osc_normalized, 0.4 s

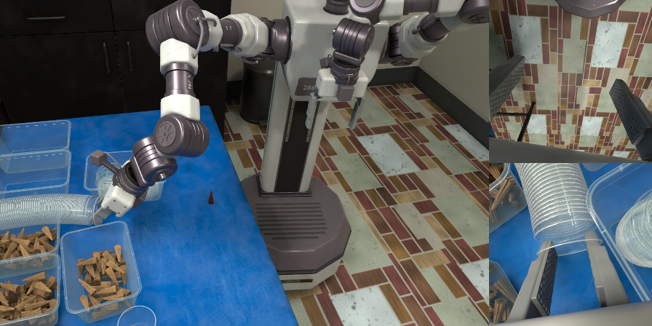R 500 -595 24, -10 -61 -79, -99 16 0, 34. L 307 -38 138, 0 0 -100, 0 100 0, 104. Camera 1132 -381 723, -75 12 -65, 9 99 8

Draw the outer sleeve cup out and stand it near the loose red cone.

[0.009, 0.054, 0.005, 0.000, 0.000, 0.000, 0.29, 0.000, 0.000, 0.000, 0.000, 0.000, 0.000, -1.00]
